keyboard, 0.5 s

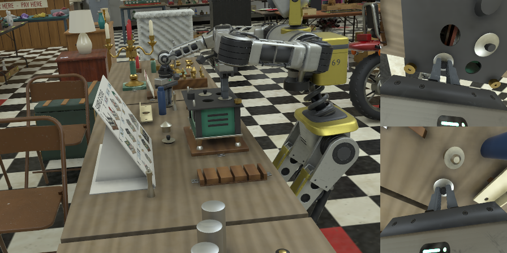R -138 572 2103, 0 100 1, -63 0 -78, 14. L 99 415 1580, 0 100 0, -11 0 99, 14. Base. Camera 596, -2 32 95, 100 6 0

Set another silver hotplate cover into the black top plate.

R> r12 x14 L> r13 z10
